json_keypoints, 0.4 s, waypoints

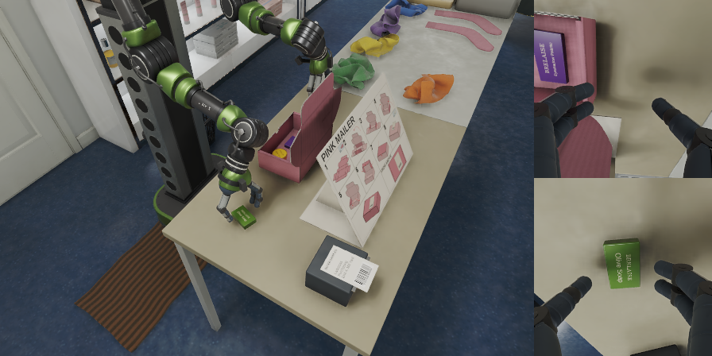R 509 -341 808, 10 -3 -99, 32 95 0, 69, tips 0 -44 146, 12 42 147, -12 42 147. L 504 150 897, 11 0 -99, -2 100 0, 64, tips 0 41 146, 12 -39 147, -12 -40 147. Base. Camera 935 -807 1597, -40 56 -73, 84 54 -5
{"right": {"points": [496.3, -337.4, 927.4, 494.3, -383.1, 808.0, 522.9, -299.3, 808.2], "thumb": [0.0, -43.5, 145.5], "index": [11.5, 41.8, 146.9], "middle": [-11.5, 42.4, 146.6]}, "left": {"points": [491.2, 149.8, 1016.6, 503.4, 191.6, 897.2, 504.8, 108.0, 897.3], "thumb": [0.0, 41.1, 145.8], "index": [11.5, -39.3, 146.6], "middle": [-11.5, -39.9, 146.8]}, "base": [0.0, 0.0, 0.000]}

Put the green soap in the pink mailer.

{"right": {"points": [497.3, -338.3, 898.2, 494.6, -384.4, 778.7, 524.0, -300.1, 778.9], "thumb": [0.0, -44.0, 145.5], "index": [11.5, 42.1, 146.9], "middle": [-11.5, 42.8, 146.6]}, "left": {"points": [491.3, 149.8, 1016.5, 503.6, 191.7, 897.2, 504.9, 107.7, 897.3], "thumb": [0.0, 40.7, 145.9], "index": [11.5, -39.7, 146.6], "middle": [-11.5, -40.3, 146.9]}}
